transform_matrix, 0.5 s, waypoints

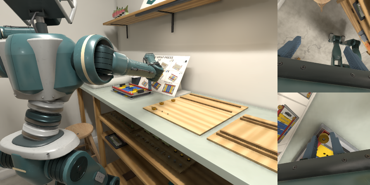R 600 -279 54, 0 0 -100, -97 -23 0, 32. L 365 370 235, 0 0 -100, 0 -100 0, 110. Base. Camera -458 -530 327, 92 29 -28, 29 -96 -3
right matrix: 0.229 -0.973 0.003 0.600 -0.973 -0.229 0.000 -0.279 0.001 -0.003 -1.000 0.054; gripper: 0.032
left matrix: 1.000 0.001 0.000 0.365 0.001 -1.000 0.000 0.370 0.000 0.000 -1.000 0.235; gripper: 0.110
base: 0.000 0.000 0.000

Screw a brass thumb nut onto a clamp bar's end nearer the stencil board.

right matrix: 0.971 -0.241 0.005 0.600 -0.241 -0.971 -0.001 -0.280 0.005 0.000 -1.000 0.055
